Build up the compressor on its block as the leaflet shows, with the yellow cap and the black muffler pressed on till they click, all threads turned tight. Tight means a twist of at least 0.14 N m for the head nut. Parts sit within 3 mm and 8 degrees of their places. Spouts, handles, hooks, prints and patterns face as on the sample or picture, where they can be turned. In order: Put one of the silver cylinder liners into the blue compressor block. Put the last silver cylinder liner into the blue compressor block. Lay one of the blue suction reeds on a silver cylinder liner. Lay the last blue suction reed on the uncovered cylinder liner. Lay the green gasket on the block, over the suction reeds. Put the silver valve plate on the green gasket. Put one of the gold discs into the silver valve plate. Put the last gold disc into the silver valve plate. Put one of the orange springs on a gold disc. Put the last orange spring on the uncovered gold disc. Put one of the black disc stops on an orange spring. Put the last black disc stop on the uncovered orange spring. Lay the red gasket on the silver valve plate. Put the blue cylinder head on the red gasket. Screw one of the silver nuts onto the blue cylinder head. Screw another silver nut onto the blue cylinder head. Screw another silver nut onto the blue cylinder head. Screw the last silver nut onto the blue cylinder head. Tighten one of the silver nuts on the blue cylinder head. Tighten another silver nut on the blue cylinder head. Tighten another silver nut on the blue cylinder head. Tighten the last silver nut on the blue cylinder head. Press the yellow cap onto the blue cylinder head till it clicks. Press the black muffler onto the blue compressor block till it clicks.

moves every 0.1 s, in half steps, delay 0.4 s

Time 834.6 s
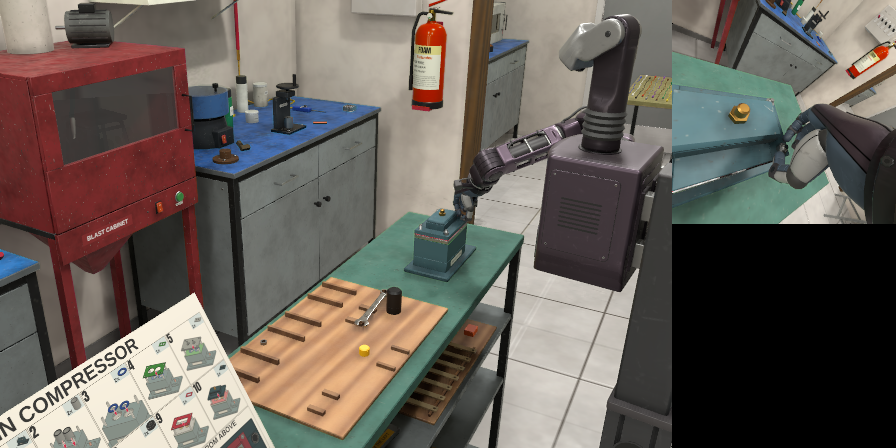C523 R582667651500600499474501597008t515524591i515554591m505536562r492533556l482533550e652600631

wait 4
R500474498
R500448498
R500424498e520480493
R500418498e518478493
R500430498e512484495
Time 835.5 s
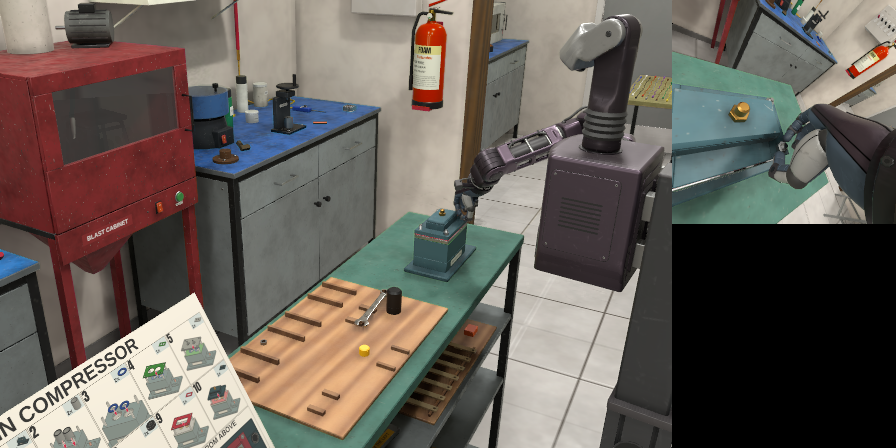C523 R582666651500600499474501597008t515524591i515554591m505536562r492533556l482533550e652600631

R500452498e508488495
R498474498e504496500
Re502500500
hold
hold
